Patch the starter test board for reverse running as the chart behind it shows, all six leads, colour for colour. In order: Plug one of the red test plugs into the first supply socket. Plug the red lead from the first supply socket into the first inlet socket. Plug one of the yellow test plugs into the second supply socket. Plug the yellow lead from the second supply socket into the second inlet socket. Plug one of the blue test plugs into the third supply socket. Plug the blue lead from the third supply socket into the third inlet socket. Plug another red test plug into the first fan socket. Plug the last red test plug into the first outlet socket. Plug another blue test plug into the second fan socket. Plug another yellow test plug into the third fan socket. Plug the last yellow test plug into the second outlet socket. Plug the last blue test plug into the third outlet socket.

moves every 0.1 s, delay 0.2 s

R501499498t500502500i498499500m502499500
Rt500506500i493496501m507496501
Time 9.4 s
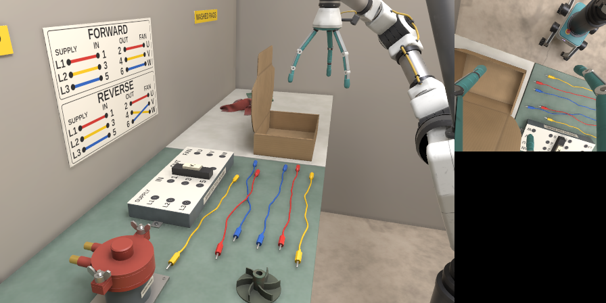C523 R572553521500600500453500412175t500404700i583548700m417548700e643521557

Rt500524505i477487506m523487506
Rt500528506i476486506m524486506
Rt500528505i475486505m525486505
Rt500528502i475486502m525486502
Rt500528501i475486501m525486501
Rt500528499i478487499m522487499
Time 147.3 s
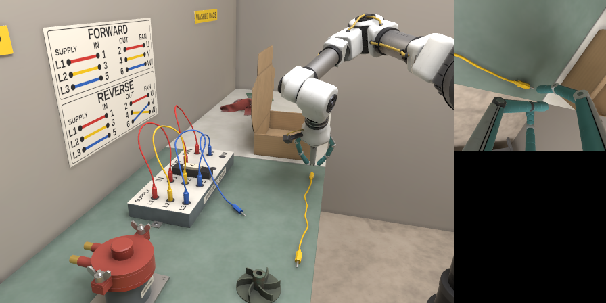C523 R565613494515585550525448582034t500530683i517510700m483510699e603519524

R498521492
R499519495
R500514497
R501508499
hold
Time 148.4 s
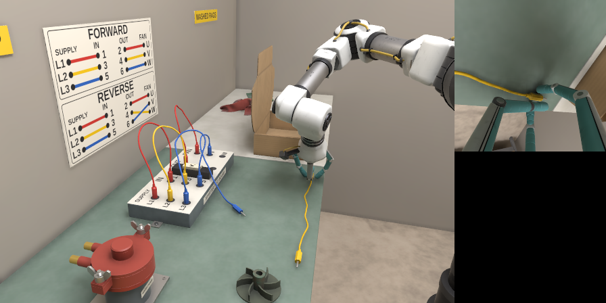C523 R564623492518584551527446580034t500530683i517510700m483510699e594523522

Rt500498500i488493496m512494497
Ri487493495m513495496
hold
Ri487495495
Ri487496496
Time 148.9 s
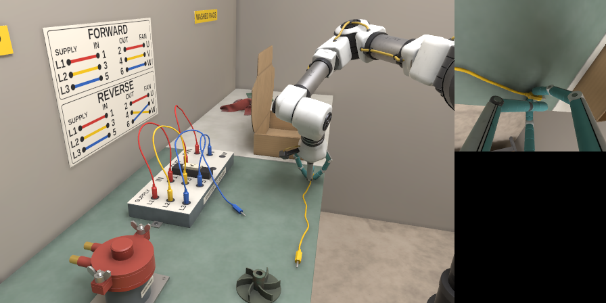C523 R564623492518584551527446580021t500528681i510504699m489504699e594523522

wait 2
R500489498
R499477499500501501500
R494462501498505505500e525484506
R488454504496510510500
R480457508493516517500
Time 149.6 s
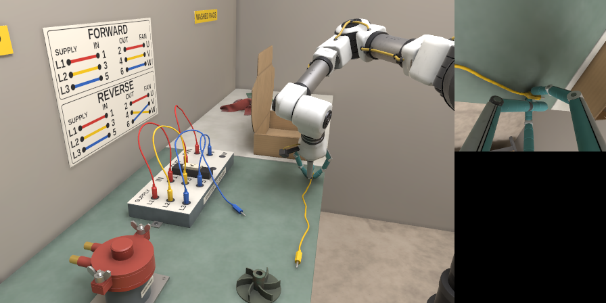C523 R564620492518584551527446580020t500528681i510503699m489502699e595522522

R474465511491520522500
R470473513489523525500
R468476513489524526500
R467477513489525527500
R467477513489525527500
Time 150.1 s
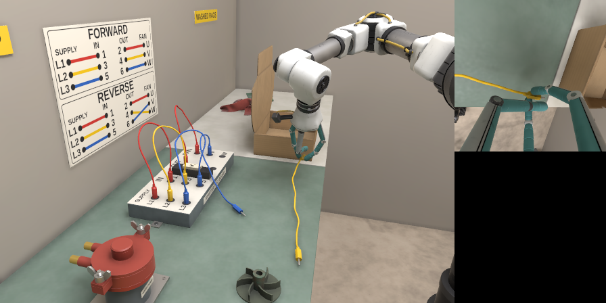C523 R553605495505592538558466574020t500528681i510502699m489502699e616519526

R468478513488525527500
R468480513488525527500
R468483512488525527500
R467486512489525527500
R467489512489525527500
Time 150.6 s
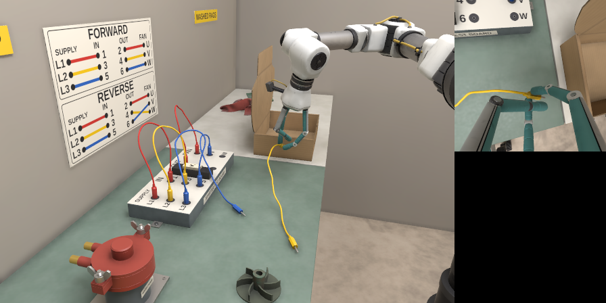C523 R538597500480595525587505549020t500528681i510502699m489502699e630524526

R466491511489524527500
R465495511488524528500
R465497511488524528500
R464500511488525527500
R463501510489525527500
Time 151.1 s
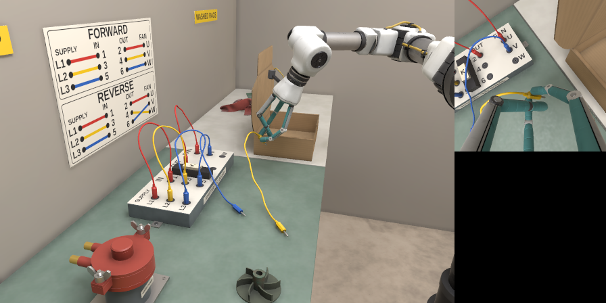C523 R522593506454586522589544513020t500528681i510502699m489503699e637527526

R463503509488525527500
R463505509489524527500e484499502
R464509509489522525500e478497502
R467514508491520522500
R474519507493514515500
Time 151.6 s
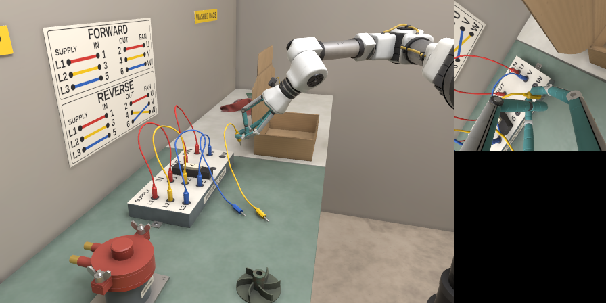C523 R507593511435570529567571479020t500528681i510502699m489503699e634528526

R483521504
R492515502
R498508500
hold
hold
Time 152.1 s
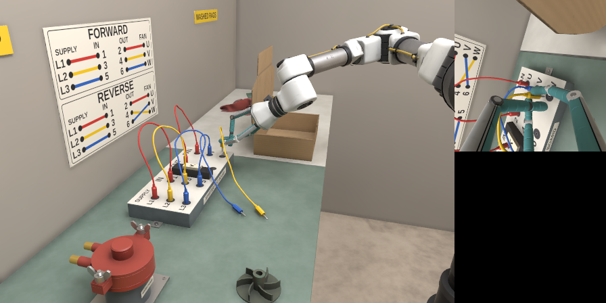C523 R496600515428559536546580462020t500528681i510502699m489503699e624527527

hold
hold
hold
hold
R501502498502500501500
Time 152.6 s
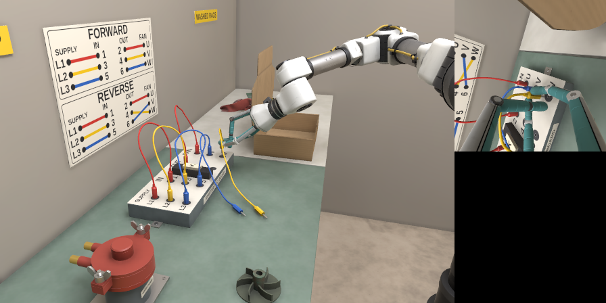C523 R496600515428559536546580462020t500528681i510502699m489503699e624527527

R502505497503500501500
R502507497503500501500
R501507498
R501506498
R501505499
